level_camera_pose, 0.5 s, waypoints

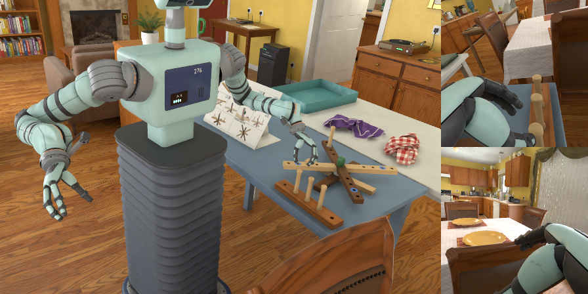R -293 494 631, 66 66 -37, -24 -28 -93, 81, tips 13 -10 103, 18 89 104, 3 90 105. L 343 652 1154, -22 86 -46, -91 0 42, 35, tips 12 -16 104, 20 -63 105, 6 -63 105. Base. Camera 1606, 2 47 88, 100 -5 0
R427624408566566463476472407081t500500500i500500500m500500500 L586663539478586454409500542035t500500500i500500500m500500500 B500500500

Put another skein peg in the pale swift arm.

L584676535477586453410500544035i500500499
